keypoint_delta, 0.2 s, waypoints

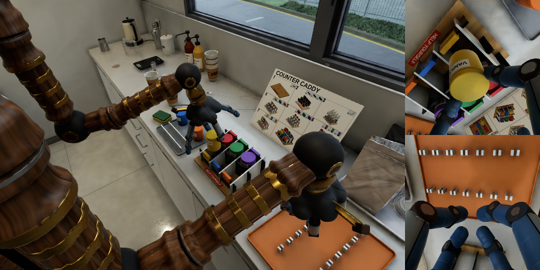R 232 585 333, 20 97 15, -96 16 23, 25, tips 0 -23 179, 22 0 178, 0 22 178, -23 0 178. L -12 603 711, 22 96 14, -54 0 84, 52, tips 0 36 179, 124 0 173, 1 -36 179, -124 0 173. Base. Camera 1641, -6 65 76, 100 9 0

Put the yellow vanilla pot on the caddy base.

R501501499495500502504498500t500500500i500500500m500501500r500500500 L501514500506499488490500513t500496498i501500500m500508497r500500500 B500500500
